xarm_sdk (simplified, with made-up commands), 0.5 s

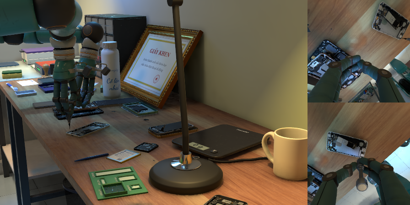R 474 -76 74, 0 -1 -100, -71 -71 0, 4, tips 0 -11 144, 12 10 146, -12 11 146. L 552 70 52, -28 -13 -95, -70 -65 29, 0, tips 0 5 145, 12 -3 147, -12 -5 146. Base. Camera 172 -1256 391, 43 87 -25, 90 -45 -2
right.set_servo_cartesian([474.3, -75.8, 74.4, 180.0, -0.4, -45.0])
right.set_gripper_position(27)
right.move_thumb(0.0, -10.8, 144.5)
right.move_index(11.5, 9.6, 145.8)
right.move_middle(-11.5, 10.9, 145.7)
left.set_servo_cartesian([552.1, 69.6, 52.2, 162.8, 5.5, -48.7])
left.set_gripper_position(0)
left.move_thumb(0.0, 5.0, 144.7)
left.move_index(11.5, -3.4, 146.5)
left.move_middle(-11.5, -4.9, 146.1)
base.move(0.0, 0.0, 0.0)

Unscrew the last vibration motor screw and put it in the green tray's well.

right.set_servo_cartesian([474.0, -77.6, 74.6, 180.0, -0.4, -101.9])
right.set_gripper_position(0)
right.move_thumb(0.0, 9.2, 134.4)
right.move_index(11.5, -5.0, 139.2)
right.move_middle(-11.5, -8.7, 136.0)
left.set_servo_cartesian([552.0, 69.6, 52.0, 162.8, 5.5, -48.7])
left.move_thumb(0.0, 2.8, 144.2)
left.move_index(11.5, -1.3, 145.9)
left.move_middle(-11.5, -3.8, 145.5)
base.move(0.2, 0.0, 0.0)
